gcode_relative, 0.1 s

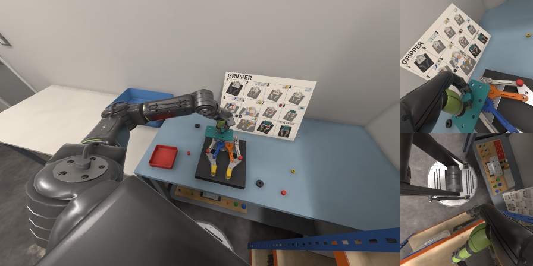R 1 -252 755, -43 -49 -76, 48 59 -65, 96, tips 15 -12 123, 21 106 124, 4 106 125, -13 107 122, -28 104 102. L 485 180 973, 0 -1 -100, -96 27 -1, 13, tips 15 -33 124, 23 -61 125, 6 -61 125, -10 -42 56, -22 -42 51. Base. Head 33 49. Camera 86 43 1425, 55 36 -76, 55 -84 0

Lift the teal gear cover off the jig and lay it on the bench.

T1 G91 G1 X0.0 Y0.3 Z0.1
T2 G91 G1 X-8.7 Y22.0 Z0.1 A0.0 B0.0 C0.0 S0.1
